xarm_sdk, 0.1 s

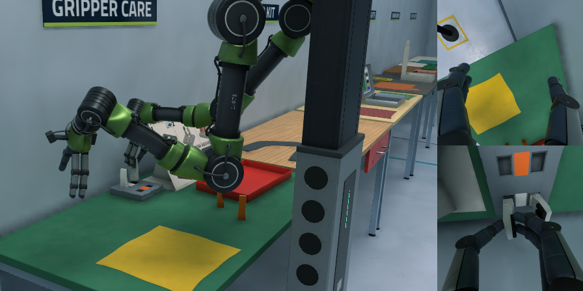R 689 -160 108, 25 3 -97, -2 100 3, 13, tips 0 -17 144, 12 13 146, -12 14 146. L 442 420 258, 24 9 -97, 85 -51 17, 126, tips 0 75 145, 12 -74 147, -12 -74 147. Base. Camera -474 1321 697, 46 -85 -26, -88 -48 4
right.set_servo_cartesian([688.8, -160.1, 108.3, 178.5, 14.5, -179.2])
right.set_gripper_position(87)
right.move_thumb(0.0, -16.6, 144.0)
right.move_index(11.5, 13.4, 146.4)
right.move_middle(-11.5, 13.6, 146.2)
left.set_servo_cartesian([442.2, 419.9, 258.2, 170.2, -11.5, 61.1])
left.set_gripper_position(850)
left.move_thumb(0.0, 75.2, 145.4)
left.move_index(11.5, -74.1, 146.5)
left.move_middle(-11.5, -74.1, 146.5)
base.move(0.0, 0.0, 0.0)

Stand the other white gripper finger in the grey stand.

right.set_servo_cartesian([689.0, -159.6, 106.8, 178.3, 14.5, -179.3])
right.set_gripper_position(1)
right.move_thumb(0.0, -6.1, 140.3)
right.move_index(11.5, 3.8, 142.6)
right.move_middle(-11.5, 4.7, 143.1)
left.set_servo_cartesian([442.5, 419.8, 258.2, 170.3, -11.4, 61.1])
base.move(0.1, 0.0, 0.0)
